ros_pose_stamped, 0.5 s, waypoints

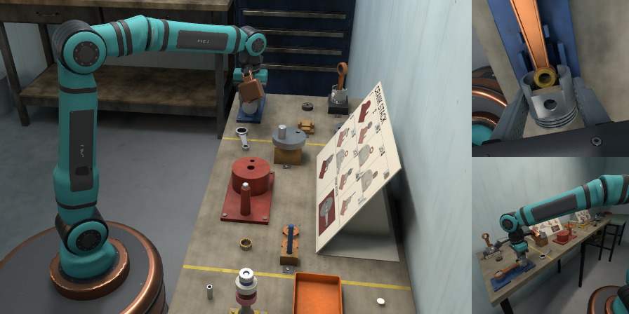R 643 272 48, 1 -1 -100, 97 -26 1, 52. Camera 423 -1263 853, 9 83 -55, 99 -11 -1
pose: {position: {x: 0.6435, y: 0.2720, z: 0.0478}, orientation: {x: 0.793, y: 0.609, z: 0.002, w: 0.005}}
gripper: {position: 0.0516}

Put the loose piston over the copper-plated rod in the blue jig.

pose: {position: {x: 0.6485, y: 0.2918, z: 0.0472}, orientation: {x: 0.793, y: 0.609, z: 0.002, w: 0.005}}
gripper: {position: 0.0416}
